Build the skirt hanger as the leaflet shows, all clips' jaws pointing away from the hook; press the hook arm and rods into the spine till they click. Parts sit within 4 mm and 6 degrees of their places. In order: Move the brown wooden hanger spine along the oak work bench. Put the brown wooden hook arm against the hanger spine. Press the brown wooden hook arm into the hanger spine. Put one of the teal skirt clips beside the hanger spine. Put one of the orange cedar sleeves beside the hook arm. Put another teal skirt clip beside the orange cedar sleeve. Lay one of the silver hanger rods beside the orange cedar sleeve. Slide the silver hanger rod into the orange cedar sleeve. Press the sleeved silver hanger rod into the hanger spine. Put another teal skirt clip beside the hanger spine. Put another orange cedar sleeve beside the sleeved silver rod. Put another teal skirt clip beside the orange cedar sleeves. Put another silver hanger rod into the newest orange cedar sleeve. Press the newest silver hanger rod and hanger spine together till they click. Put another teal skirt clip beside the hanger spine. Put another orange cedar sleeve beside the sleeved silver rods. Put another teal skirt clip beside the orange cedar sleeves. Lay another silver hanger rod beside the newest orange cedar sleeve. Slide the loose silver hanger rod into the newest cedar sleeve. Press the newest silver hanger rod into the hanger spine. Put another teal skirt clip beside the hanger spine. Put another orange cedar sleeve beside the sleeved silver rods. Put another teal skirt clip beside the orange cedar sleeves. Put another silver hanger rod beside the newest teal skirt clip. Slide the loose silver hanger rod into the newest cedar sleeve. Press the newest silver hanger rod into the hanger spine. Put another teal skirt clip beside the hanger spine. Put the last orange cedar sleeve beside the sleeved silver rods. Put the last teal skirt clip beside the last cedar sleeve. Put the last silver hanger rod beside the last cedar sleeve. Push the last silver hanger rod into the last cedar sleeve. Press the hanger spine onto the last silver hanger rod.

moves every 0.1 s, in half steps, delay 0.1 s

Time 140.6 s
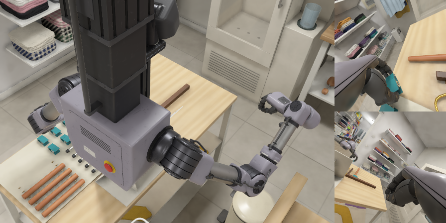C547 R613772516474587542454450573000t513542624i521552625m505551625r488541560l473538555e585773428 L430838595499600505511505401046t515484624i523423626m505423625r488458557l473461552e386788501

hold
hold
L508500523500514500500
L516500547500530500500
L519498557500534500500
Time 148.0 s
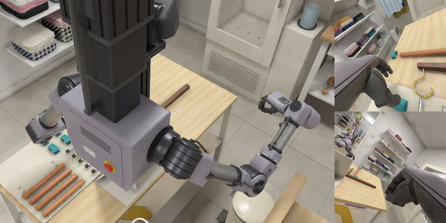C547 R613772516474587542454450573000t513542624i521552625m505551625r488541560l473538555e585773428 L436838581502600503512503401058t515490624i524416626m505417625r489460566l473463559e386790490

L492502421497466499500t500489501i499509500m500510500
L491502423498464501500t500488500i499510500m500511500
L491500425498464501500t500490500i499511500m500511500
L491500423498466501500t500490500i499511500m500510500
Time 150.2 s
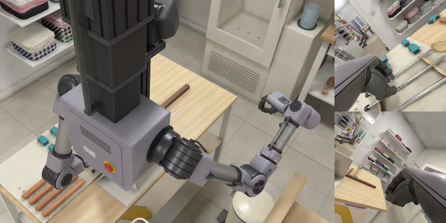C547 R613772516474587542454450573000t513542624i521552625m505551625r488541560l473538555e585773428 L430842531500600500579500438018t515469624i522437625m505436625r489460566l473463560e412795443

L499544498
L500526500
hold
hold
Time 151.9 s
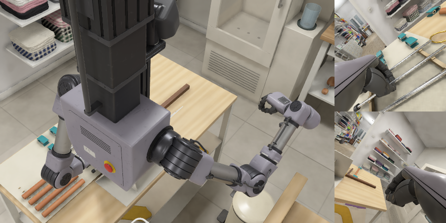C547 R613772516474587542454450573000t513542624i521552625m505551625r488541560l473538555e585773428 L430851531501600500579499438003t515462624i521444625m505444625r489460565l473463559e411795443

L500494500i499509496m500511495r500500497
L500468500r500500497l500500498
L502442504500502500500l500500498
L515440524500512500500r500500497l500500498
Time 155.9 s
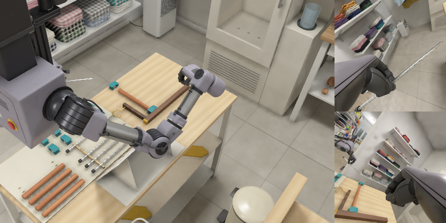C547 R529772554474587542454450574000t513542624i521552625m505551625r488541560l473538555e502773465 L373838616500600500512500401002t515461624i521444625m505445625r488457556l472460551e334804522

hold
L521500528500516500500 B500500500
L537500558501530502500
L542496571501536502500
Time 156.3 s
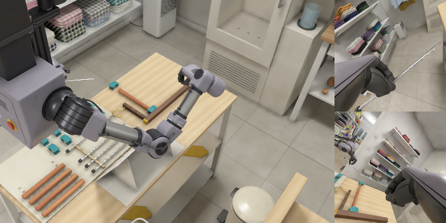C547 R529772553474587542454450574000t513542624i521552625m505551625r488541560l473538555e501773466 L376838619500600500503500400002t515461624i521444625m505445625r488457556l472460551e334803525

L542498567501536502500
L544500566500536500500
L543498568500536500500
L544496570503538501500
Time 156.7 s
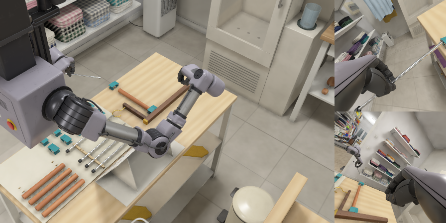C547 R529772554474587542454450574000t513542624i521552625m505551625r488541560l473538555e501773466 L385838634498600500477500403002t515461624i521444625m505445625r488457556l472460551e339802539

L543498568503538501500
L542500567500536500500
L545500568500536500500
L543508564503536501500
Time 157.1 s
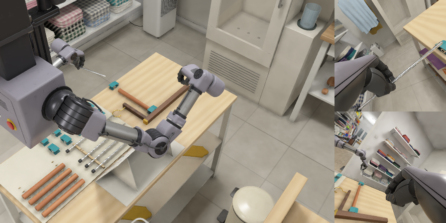C547 R529772554474587542454450574000t513542624i521552625m505551625r488541560l473538555e501773466 L395838650498600501450499413002t515461624i521444625m505445625r488457556l472460551e347797554

L541524558503532501500
L529550535500522500500
L516568511
L509564496
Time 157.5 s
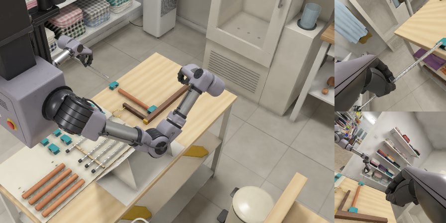C547 R529772554474587543454450574000t513542624i521552625m505551625r488541560l473538555e501773466 L402845660497600501434499425002t515461624i521444625m505445625r488457556l472460551e358789566

L508544492502500499500
L505518496
L501506497
hold
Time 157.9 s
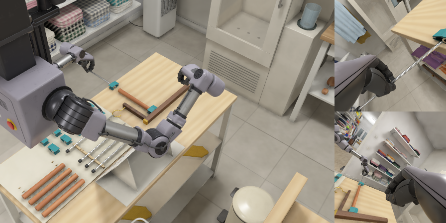C547 R529772554474587542454450574000t513542624i521552625m505551625r488541560l473538555e501773466 L403853659498600502434500425002t515461624i521444625m505445625r488457556l472460551e361788567

hold
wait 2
L504500498500502500500
L507500497
L508500494501502502500
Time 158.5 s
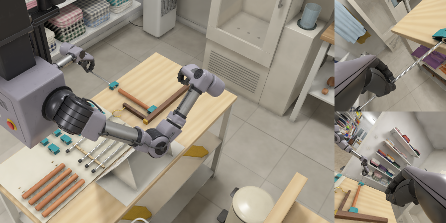C547 R529772554474587542454450574000t513542624i521552625m505551625r488541560l473538555e501773466 L404853659498600502433500425002t515461624i521444625m505445625r488457556l472460551e361788566

L510500493
L511502491
L511500491
L514500487
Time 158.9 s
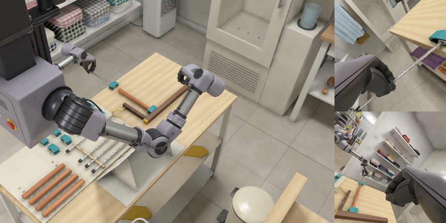C547 R529772554474587542454450574000t513542624i521552625m505551625r488541560l473538555e501773466 L406854657497600503433500426002t515461624i521444625m505445625r488457556l472460551e362789565

L516500486
L511500491
hold
hold
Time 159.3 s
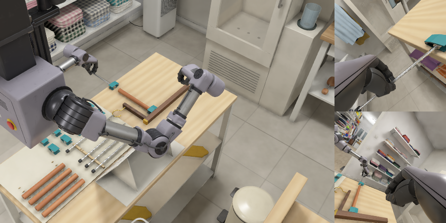C547 R529772554474587542454450574000t513542624i521552625m505551625r488541560l473538555e501773466 L409854655497600503433500426002t515461624i521444625m505445625r488457556l472460551e364790563

hold
hold
L515500489
L530500478
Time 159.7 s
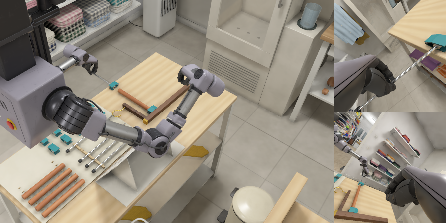C547 R529772554474587542454450574000t513542624i521552625m505551625r488541560l473538555e501773466 L409854655497600503433500426002t515461624i521444625m505445625r488457556l472460551e364790563

L537500470
L534500472
L526500480
L520500485
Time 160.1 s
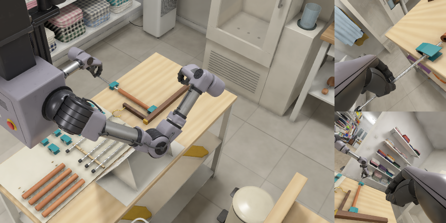C547 R529772554474587542454450574000t513542624i521552625m505551625r488541560l473538555e501773466 L417854649497600503433500426002t515461624i521444625m505445625r488457556l472460551e368792558

L514500487
L513500490
L508500494
hold
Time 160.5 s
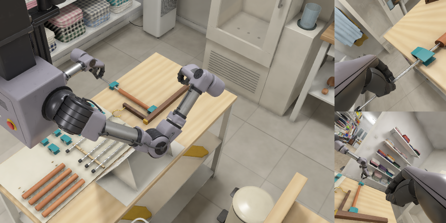C547 R529772554474587542454450574000t513542624i521552625m505551625r488541560l473538555e501773466 L419854646497600502433500426002t515461624i521444625m505445625r488457556l472460551e369793557

hold
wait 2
L521500482
L542500466
L551500458t501482493i499510496m500511494
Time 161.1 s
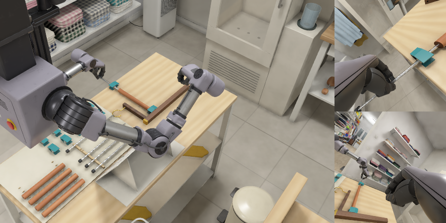C547 R529772554474587543454450574000t513542624i521552625m505551625r488541560l473538555e501773466 L421854645497600503433500426002t515461624i521444625m505445625r488457556l472460551e370793555

L548500459499500498500
L547500462
L547500462
L549500459
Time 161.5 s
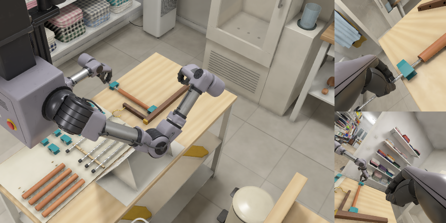C547 R529772554474587542454450574000t513542624i521552625m505551625r488541560l473538555e501773466 L432854636498600502433500426002t515461624i521444625m505445625r488457556l472460551e377794549

L547500462
L527500477
L509500491
hold
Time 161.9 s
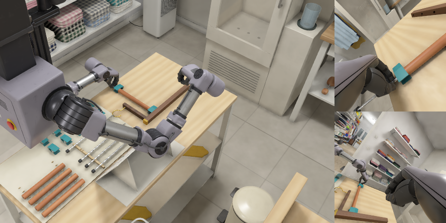C547 R529772554474587542454450574000t513542624i521552625m505551625r488541560l473538555e501773466 L441854629498600502433500426002t514461624i521444625m505445625r488457556l472460551e383794543

hold
hold
hold
Lt501491497i500505498m500505497
Lt499500500i500501500m500501500
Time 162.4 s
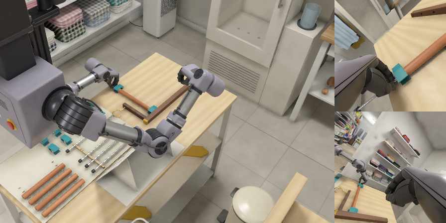C547 R529772554474587542454450574000t513542624i521552625m505551625r488541560l473538555e501773466 L441854629498600502433500426002t514461624i521444625m505445625r488457556l472460551e383794543

Lt500501500i500499500m500499500
hold
Lt500500499i500499500m500499500
Li500499500m500499500
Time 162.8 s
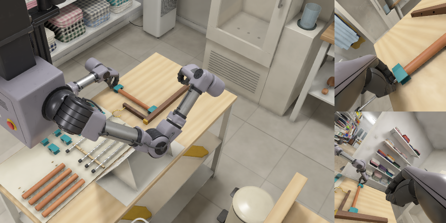C547 R529772554474587542454450574000t513542624i521552625m505551625r488541560l473538555e501773466 L441854629498600502433500426006t514464624i521443625m505444626r488457556l472460551e382794543

Lt500504500i501495500m500495500
Lt500506500i501494500m500493499r500502505l500501504
Lr500503506
Lm500497500r500503507l500501504
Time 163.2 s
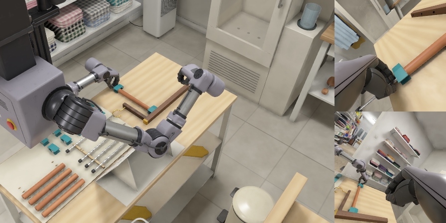C547 R529772554474587542454450574000t513542624i521552625m505551625r488541560l473538555e501773466 L441854629498600502433500426013t514467624i522439625m505439625r488458557l472460552e382794543

R517504508494502496500 L500492500i500500501r500501506l500501504
R545508522481504491500 L500478500i500501500l500501504
R558514531472506486500 L500468504i500501500l500501504
R554522533469508483500 L500466504
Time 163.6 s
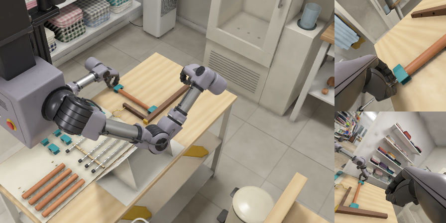C547 R534773556477590537454456577000t513542624i521552625m505551625r488541560l473538555e502770472 L441852629498600502433500426018t514470624i522436626m505436625r489460565l473462557e382794543

R531538530467508484500 L490472507498498501500
R503558527467508484500 L474480516
R476572524471506484500 L463486530499498498500
R456582519474506485500 L457496532
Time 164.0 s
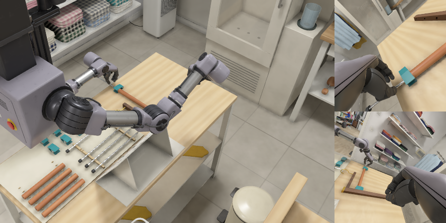C547 R541782562489598516455481587000t513542624i521552625m505551625r488541560l473538555e499763488 L439845631498600502433500425018t514470624i522437625m505436625r489460565l473462560e381794544

R448586516475506487500 L455500533
R445586518477504488500 L455502533500498500500
R445586518477504488500 L456500535499496498500
R444586516477506488500 L456502535
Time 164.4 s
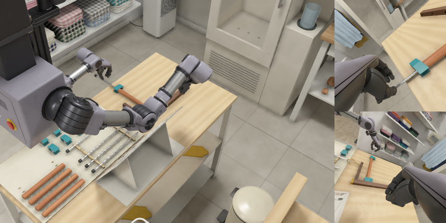C547 R531800565499600497458502591000t513542624i521552625m505551625r488541560l473538555e486772495 L429845638498600501434500425018t514470624i522437625m505436625r489460565l473462560e374795549

R444586516477506488500 L454502535
R444586516477504488500 L455502533500498500500
R448586516477504488500 L455500533
R452586515480504489500 L455500533497498499500
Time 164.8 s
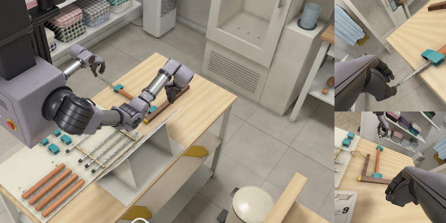C547 R519820567507598480462521590000t513542624i521552625m505551625r488541560l473538555e471777501 L419845645499600501436500423018t514470624i522437625m505436625r489460565l473462560e367794555

R461590511485502491500 L458502534
R477594508491502495500 L458502534499498498500
R492574501 L469500524
R498536501499500498500 L485498511500498500500
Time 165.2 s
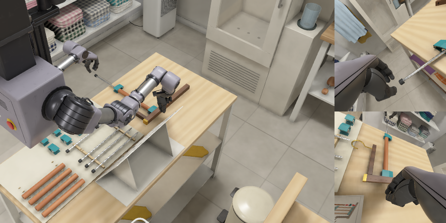C547 R511840569512594468466534588000t513542624i521552625m505551625r488541560l473538555e464777505 L409846653500600500437500423018t514470624i522437625m505436625r489460565l473462560e361792561

hold
hold
hold
hold
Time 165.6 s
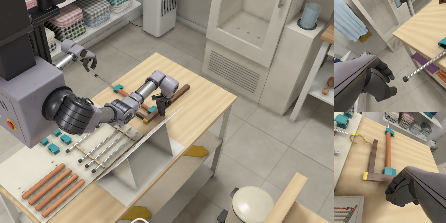C547 R511844570512594468466535588000t513542624i521552625m505551625r488541560l473538555e464777506 L407845654500600500437500422018t514470624i522437625m505436625r489460565l473462560e360792562

hold
hold
R498498501 L501500502
hold
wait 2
